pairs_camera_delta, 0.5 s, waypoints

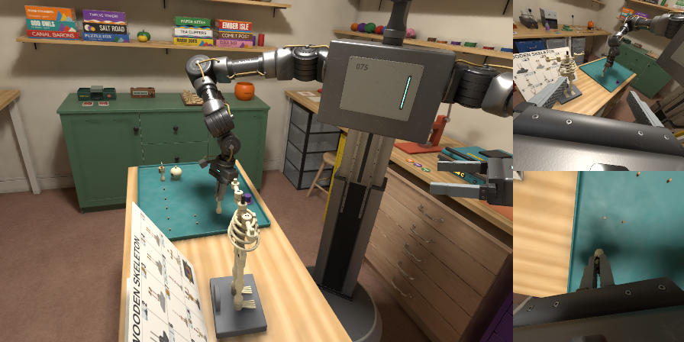R -137 94 1141, -20 92 34, -67 -38 64, 7. L 363 11 610, -82 -5 57, 55 -34 76, 110. Base. Camera 726, 8 -89 -45

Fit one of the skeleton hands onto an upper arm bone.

R: position x=+13 y=-4 z=+6 rotation rx=+2.6 ry=-18.7 rz=-10.5 grip=-7 | L: position x=+0 y=+0 z=+0 | base forward=+0 left=+0 turn_left=+0.0
